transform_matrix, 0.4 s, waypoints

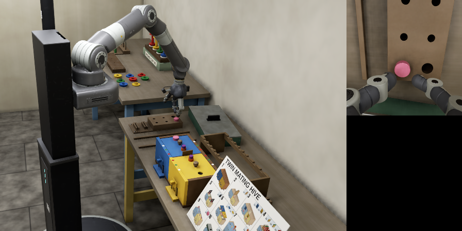R 650 222 99, 0 0 -100, 18 98 0, 22, tips 0 -24 176, 30 125 157, 0 22 178, -30 124 157. Base. Camera -470 -1529 1083, 48 76 -44, 86 -50 6
matrix: -0.985 0.175 0.000 0.650 0.175 0.985 0.000 0.222 0.000 0.000 -1.000 0.099; gripper: 0.022; thumb: 0.000 -0.024 0.176; index: 0.030 0.125 0.157; middle: 0.000 0.022 0.178; ring: -0.030 0.124 0.157
base: 0.000 0.000 0.000

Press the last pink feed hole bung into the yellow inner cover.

matrix: -0.985 0.175 0.000 0.649 0.175 0.985 0.000 0.222 0.000 0.000 -1.000 0.075; ring: -0.030 0.125 0.157
